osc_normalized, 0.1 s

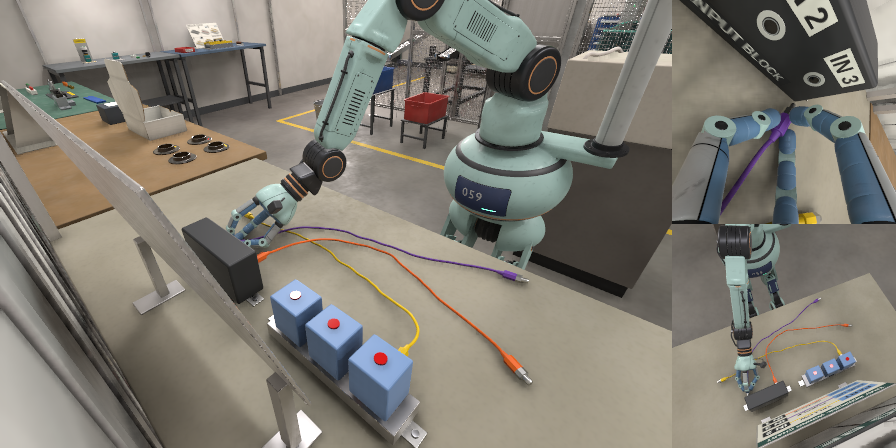R 646 -278 16, 79 -29 -54, -5 -91 42, 14, tips 0 -13 145, 13 7 147, -13 12 147. Base. Camera 914 287 432, -59 -59 -55, -69 72 -4

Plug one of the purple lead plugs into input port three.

[0.000, 0.000, 0.000, 0.000, 0.000, 0.000, 0.90, 0.000, 0.000, 0.000, 0.000, 0.000, 0.000, -0.005, 0.006, 0.006, 0.000, 0.000, 0.000]
